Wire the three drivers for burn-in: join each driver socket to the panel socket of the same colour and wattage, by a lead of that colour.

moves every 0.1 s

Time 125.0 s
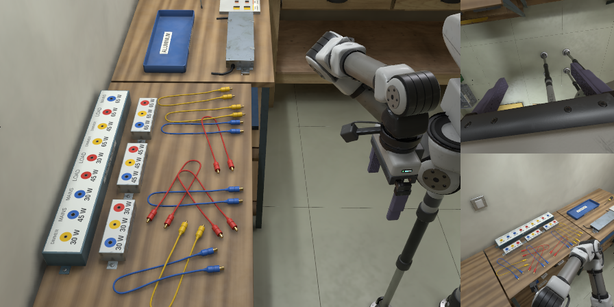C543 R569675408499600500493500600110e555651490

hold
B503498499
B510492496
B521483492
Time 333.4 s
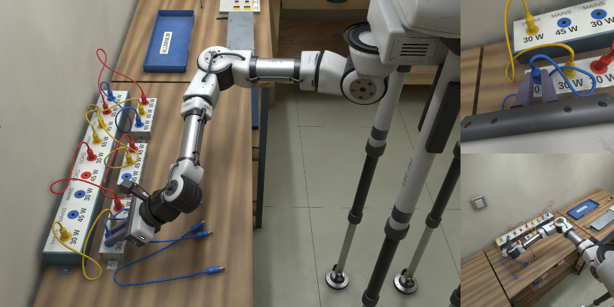C543 R426731428422563501502500600014e490674513

R500513500
R500515500
R500515500
R500518500
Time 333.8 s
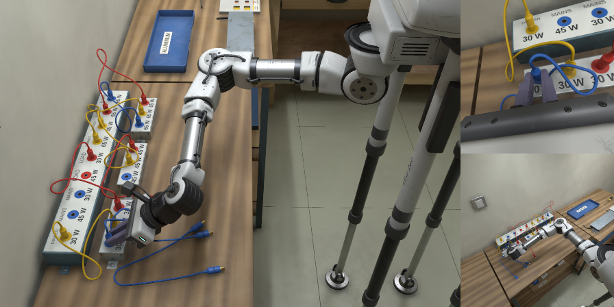C543 R426732428421561501502500600014e490675513

R500520500
R500521500
R500519500
R500513500
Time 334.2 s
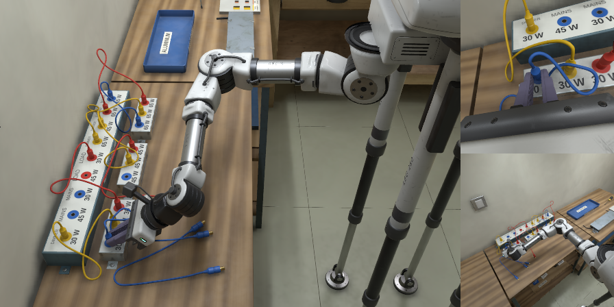C543 R426733428420560501502500600014e490676512

R500506500e500495502
R500500500
R500496500
hold
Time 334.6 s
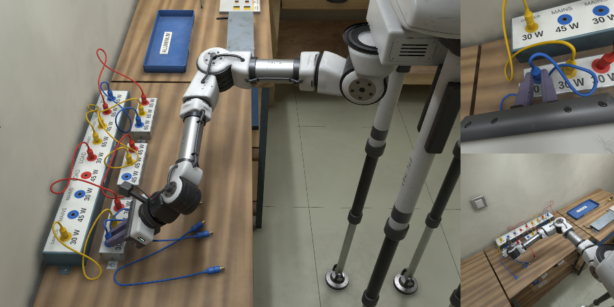C543 R426733428423564501501500600014e490674513

R500495500
hold
hold
R501499500500500500500
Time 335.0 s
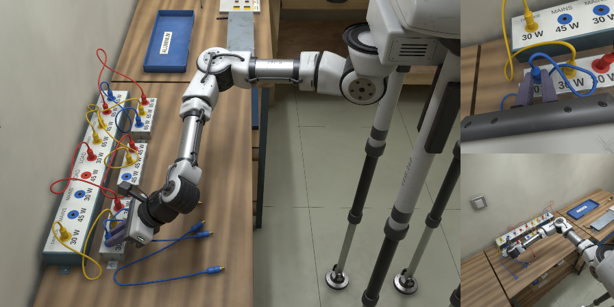C543 R426733428424565501501500600014e490674513

hold
hold
hold
R500500500
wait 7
R500500500500500500514
hold
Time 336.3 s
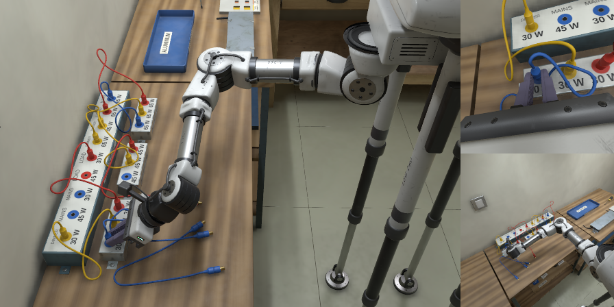C543 R426733428424565501502500600014e490674513

hold
hold
hold
hold
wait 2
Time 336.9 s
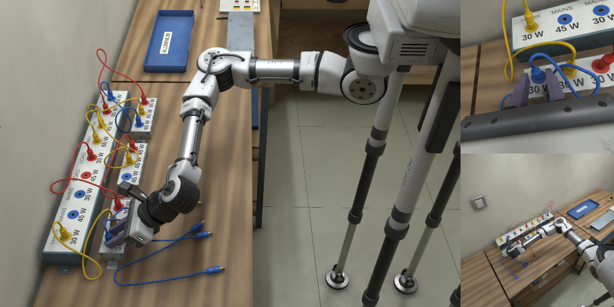C543 R426733428424565501501500600028e490674513

R510490500500500502500
R520479500500500501500
R528473501501499494500e501483508
R528475502503499485500e500478504
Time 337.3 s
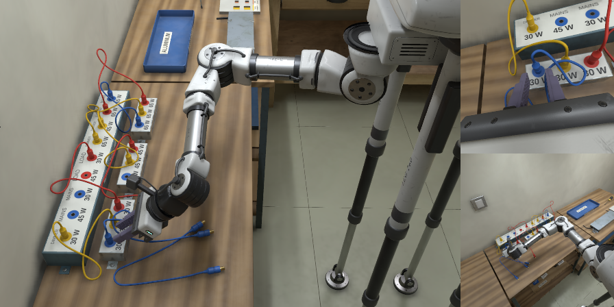C543 R432726428425566501501499600028e491671515

R525478503505499478500
R522481504506499473500
R520483504506498470500
R521485504506497469500
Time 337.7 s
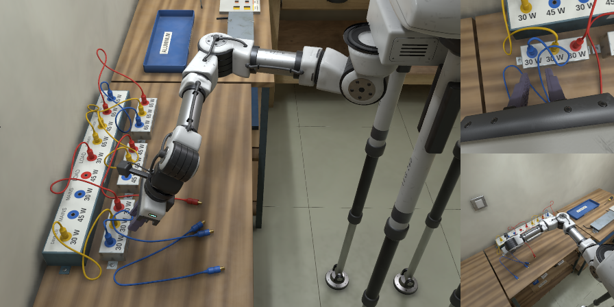C543 R442718430452587505498492600028e490664514

R523490504506497470500
R525496505505497470500
R524505505505497470500
R522512505504497470500e496506483
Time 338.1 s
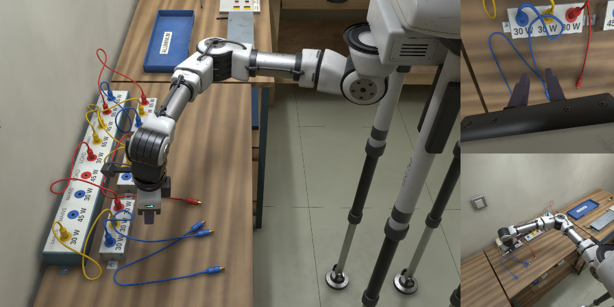C543 R451716432491599510489489599028e489665509

R521516505504497470500
R520517505504497470500
R520518504503497470500
R519517504503498471500
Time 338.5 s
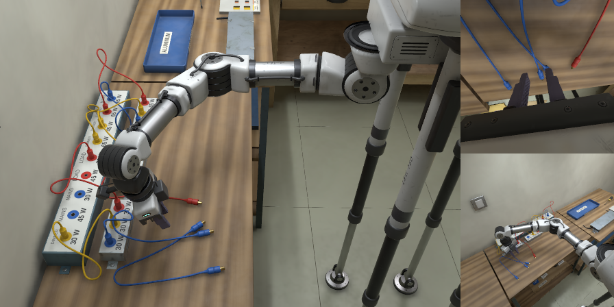C543 R460723433532594515480491598028e488671501

R521516505502498471500e497485475
R523516505502498471500e497470473
R523515507501499477500e499481482
R526519506501499482500e500508492
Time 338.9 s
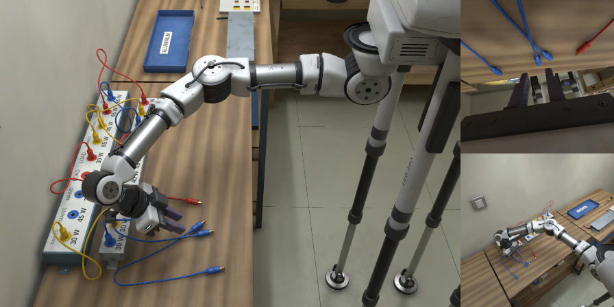C543 R469730435564574519475498597028e488667491

R518513505500499490500e500510501
R508506502500500496500e500505501
hold
hold
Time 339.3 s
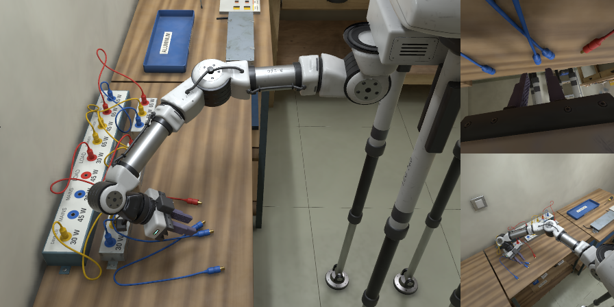C543 R473733436571568519474500597028e488669492

hold
hold
R509508503500501500494
R517515506500502500500
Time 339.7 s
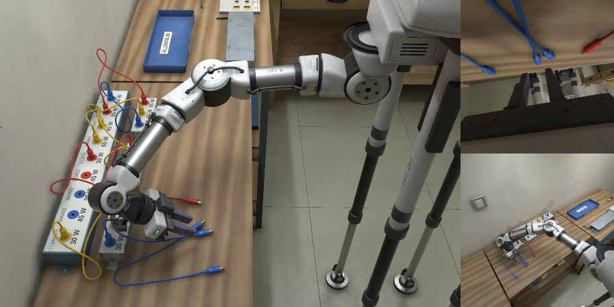C543 R474734436571568519474500597028e488670493

R518520507500503500500
R513519504
R508517502
R504515501
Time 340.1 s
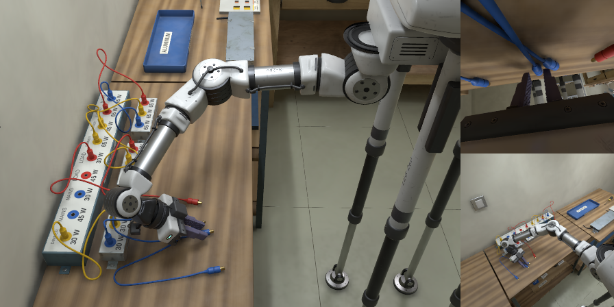C543 R480741438571568517477500597022e488673498

hold
R500505501
hold
hold
R500502500501500500478
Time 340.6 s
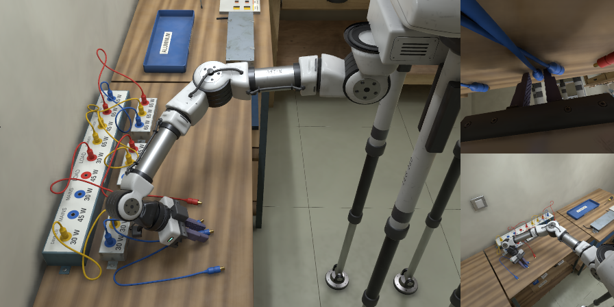C543 R481743438571568516477501597022e488675498

hold
hold
hold
hold
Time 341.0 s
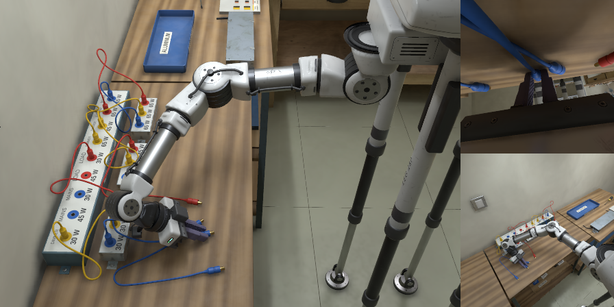C543 R481743438572568517477500597014e488675497

R500502502
hold
hold
hold
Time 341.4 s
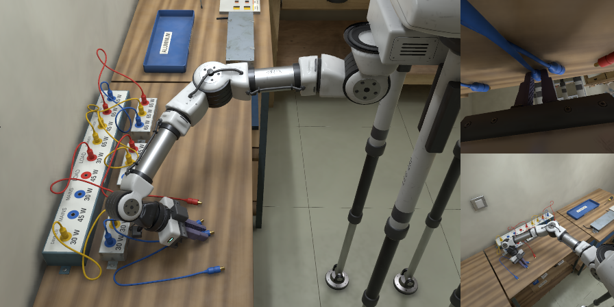C543 R481743438572568516477500597014e488675498

R497489505e499488502
R493476510500500501500
R486464516497499506500
R480462523494499511500
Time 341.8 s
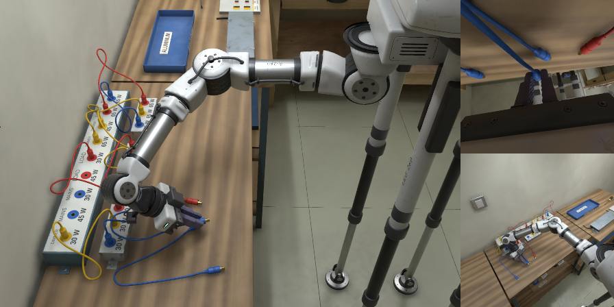C543 R477734443568572516476501597014e488668502

R472463531491498517500
R466466538489498522500e515458552
R463470540488498526500
R461472540487497528500
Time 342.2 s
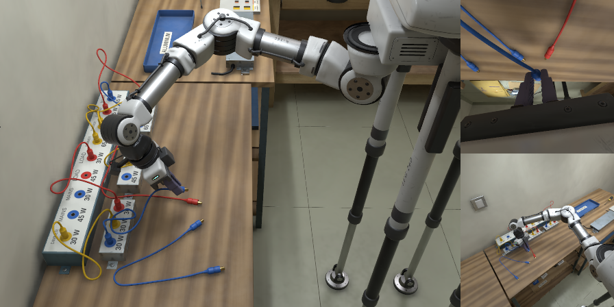C543 R464720458541591505472507596014e494653521

R460476537488497528500
R458478534488497529500e529482548
R454480527488497529500e527487540
R449481521489496529500e523494532
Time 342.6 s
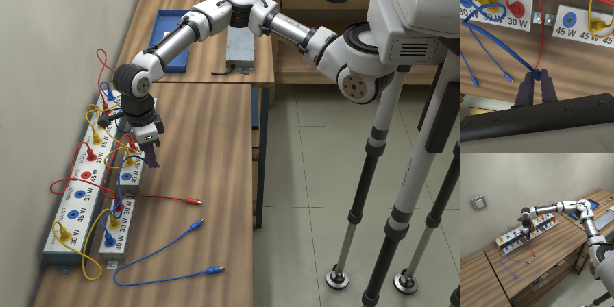C543 R449712470506599492465510593014e505645541

R443487510490497529500e514503521
R438492499490497530500e506510512
R434499487490497530500e498516503
R434505480491497529500e491523495
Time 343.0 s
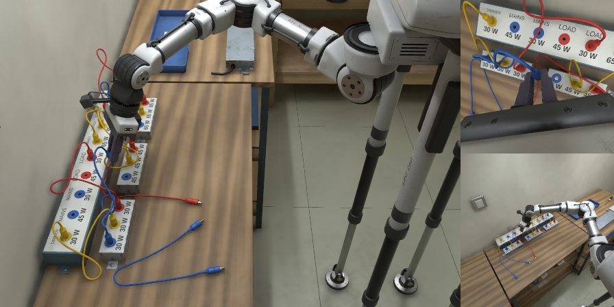C543 R424708471467592478457506590014e508648546

R440515478492498526500e487527490
R449523480493498521500e487532489
R464530486496499514500e489529489
R479532491498500507500e491525490
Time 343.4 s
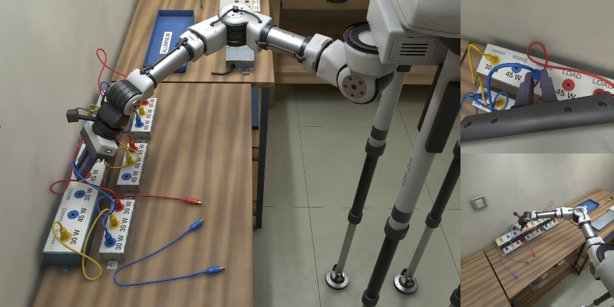C543 R402717464442576470454500589014e503659542

R491523495e494513492
Re497506496
R500503499
R500499499
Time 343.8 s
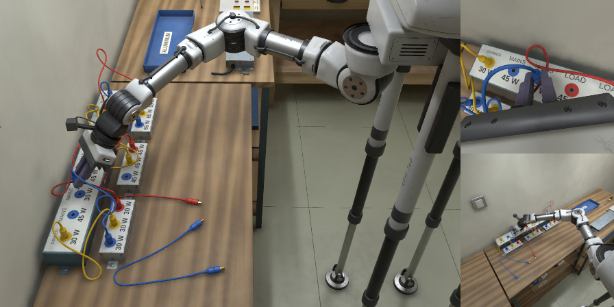C543 R401721463441575469454500589014e502663540

hold
hold
R502506510
R504510520
R505510524499500500500e510504518
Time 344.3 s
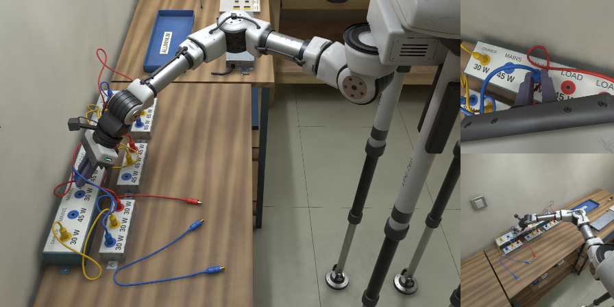C543 R402723467441575470454500589014e503664543

R504505517
R501503503
R497503488
R495503479
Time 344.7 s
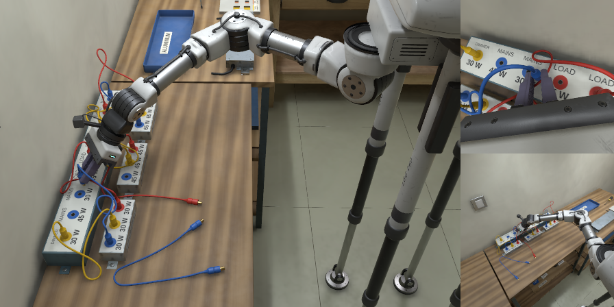C543 R402725469441575469454501589014e504665544

R495502479
R497502487
R499502495
R500503500
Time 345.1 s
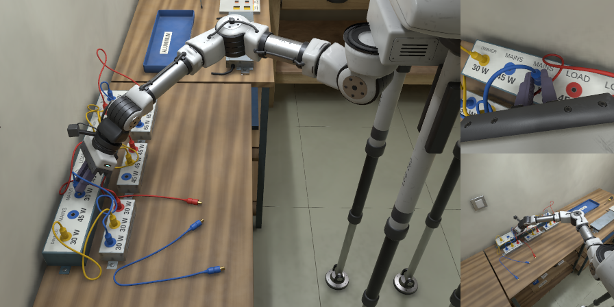C543 R401726463441575469454501589014e502666540

R500504500
R500506500
R500506500e499498499
R500506500e499498498
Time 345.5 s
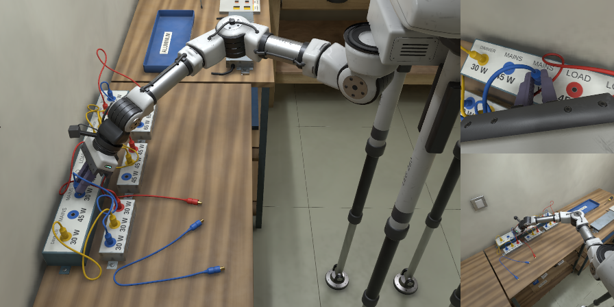C543 R401727463441574469454501589014e502667540

Re498499498
hold
hold
hold
R500507499
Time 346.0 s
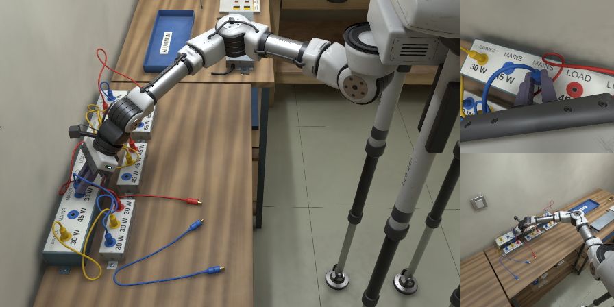C543 R401727463441574469454501589014e502666540

R500510499
R500513499
R500515500
R500518500
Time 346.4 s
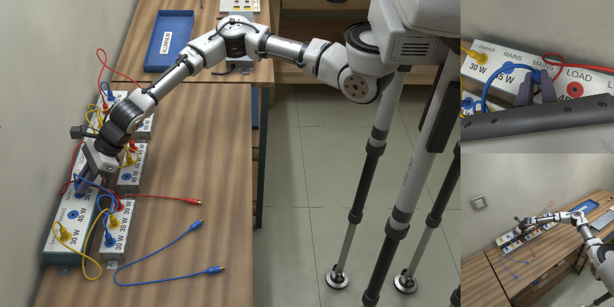C543 R401728463440573468454501589014e502667540

R500520499
R500522499
R500522499
hold
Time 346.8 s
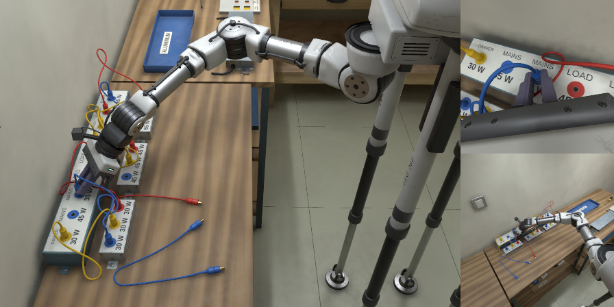C543 R401729463439572468454500589014e502669541

R500521499
R500516499
R500509499
R500504499
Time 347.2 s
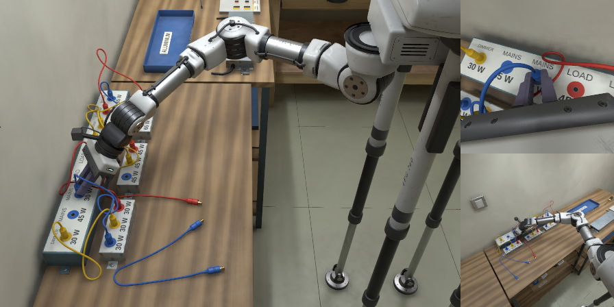C543 R401729463440573468454500589013e502668541

R500500499
R500499499
hold
hold
R500499499500500500514
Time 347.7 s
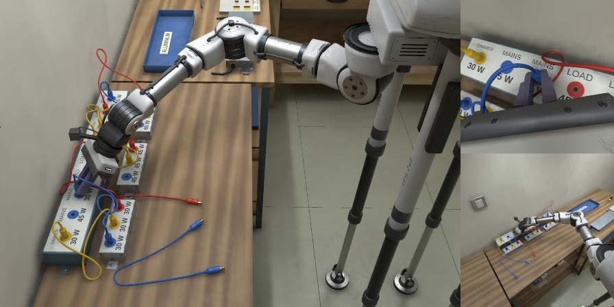C543 R401728463441575469454500589013e502668540

hold
hold
hold
R500501501
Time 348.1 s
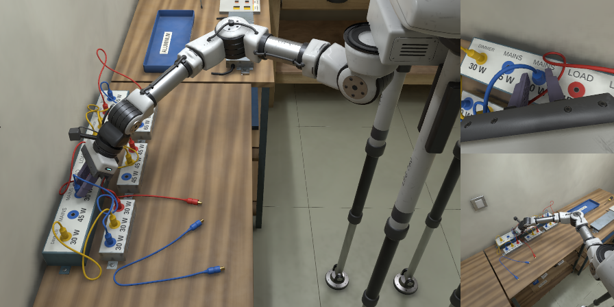C543 R401728463441575469454500589027e501668540

hold
hold
hold
R509489505
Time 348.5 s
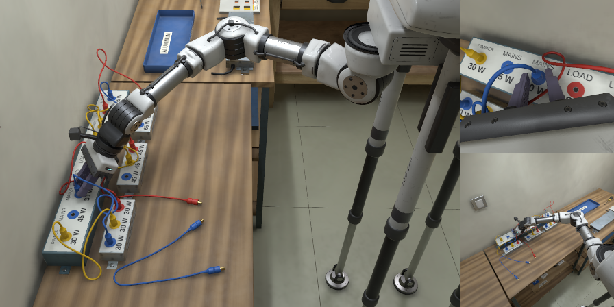C543 R401728463441575469454500589027e501668540

R518477510e512482518
R526465515e518471524
R531459517
R536454520
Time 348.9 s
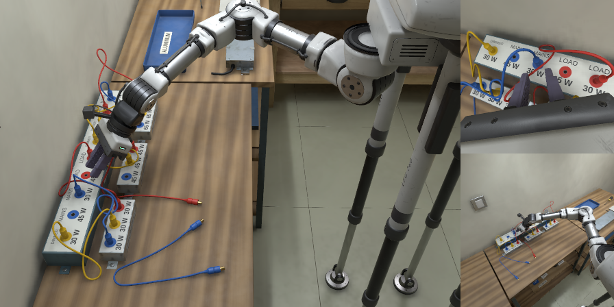C543 R410716468441575469454500589027e508659549

R539449522e534466531
R544452521e537468530
R547461518499500498500e537472526
R544488510498502489500e524485516
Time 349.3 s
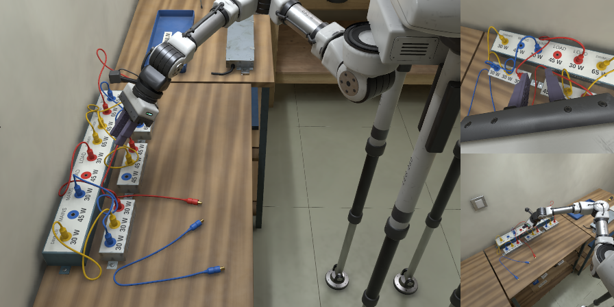C543 R430697477442575469454501589027e523646561

R538513502497505479500e506496503
R529527496497507471500e489506493
R523529494497508469500e481509487
R519526494498509468500e476509482
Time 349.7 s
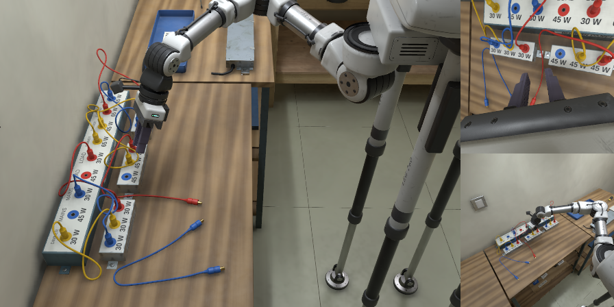C543 R441705476467589470466519592027e521647559

R518525494499510468500e475509479
R517523495501510468500
R517522495502510468500
R517520495503510469500
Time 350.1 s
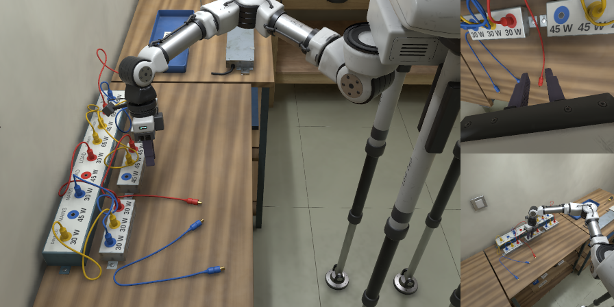C543 R448716474510595471493529595027e511651551

R518520495505510469500e476515473
R518520496507510469500e477514471
R519519495507509469500e478517470
R520519494508509470500
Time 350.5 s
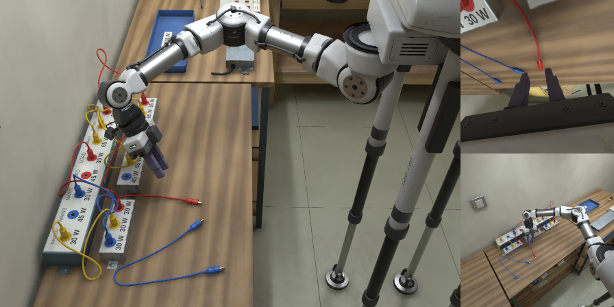C543 R456724471546585475518519597027e502658540

R521520493509508471500
R524522490509506475500
R526523489507504480500
R518515492504502489500
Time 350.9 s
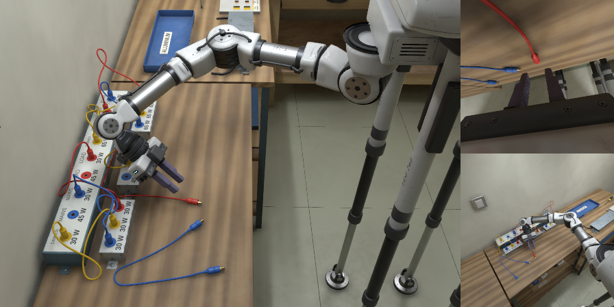C543 R465732468570568478529501596027e496668530

R508506497502501496500
R501500500
hold
hold
R507508497500499500500e501499501
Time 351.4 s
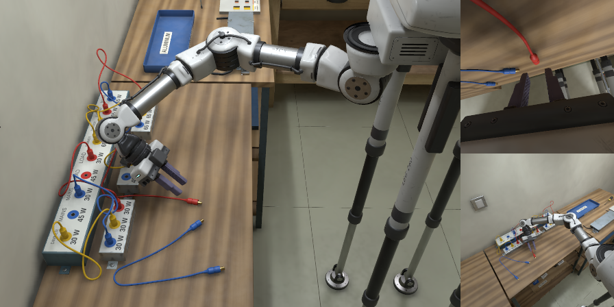C543 R466733467570568479529500596027e496670530

R515517495500497500500
R517521495500497500500
R511520496
R506516498
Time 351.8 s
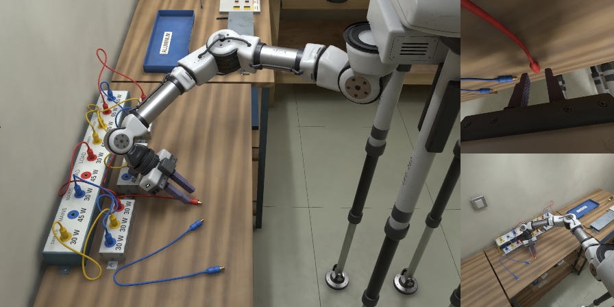C543 R471740465571568481527500596027e496672530

R504514499
R502509500
hold
R500502500
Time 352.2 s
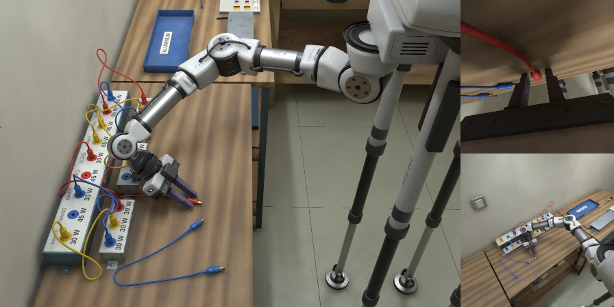C543 R472743465571568480527500596027e497674530

hold
hold
R500502500500499500473
hold
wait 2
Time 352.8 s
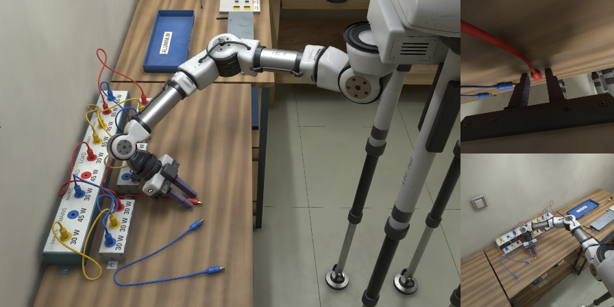C543 R472743465571568481526500597027e496675530

hold
hold
hold
hold
R496489502e499491500
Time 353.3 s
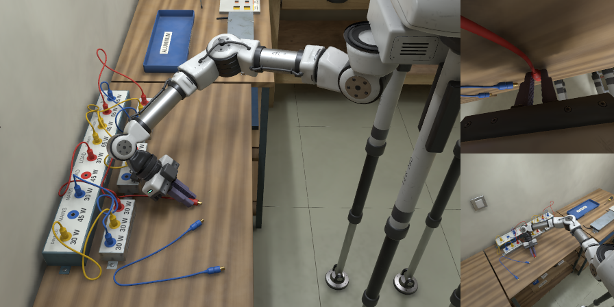C543 R472743465571568481526500597013e496675530

R490474503501500502500e499483501
R481461504501500509500e500469505
R474457505501499518500e504460509
R468460507502498526500e508454512
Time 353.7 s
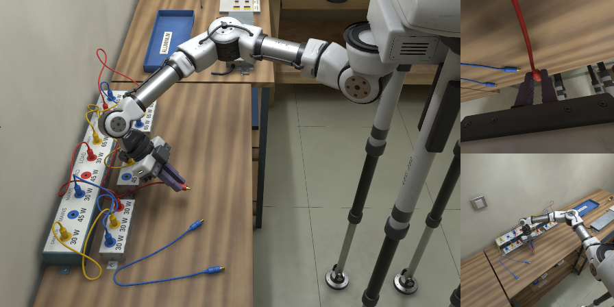C543 R464728467559579483525503597013e497664532

R463464508502498530500e511455513
R460469508502497531500e513460512
R458473508503497532500e513465510
R456480508504497532500e512471508
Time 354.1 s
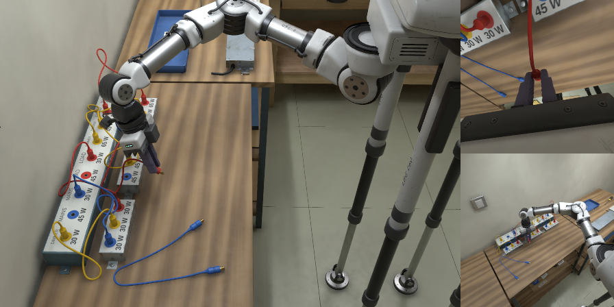C543 R448716470520597488518508598013e502647536

R454484509504497532500e511474506
R452490510504496532500e510479505
R450494510505496532500e508487505
R448497510506497532500e503502506
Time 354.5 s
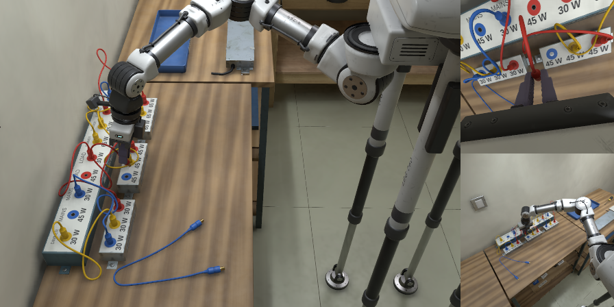C543 R428712474477597495510507599013e505639538

R446499511506498532500e500508505
R445506512506498531500e497510501
R446513512506497528500e494512497
R458522508504498519500e490520494
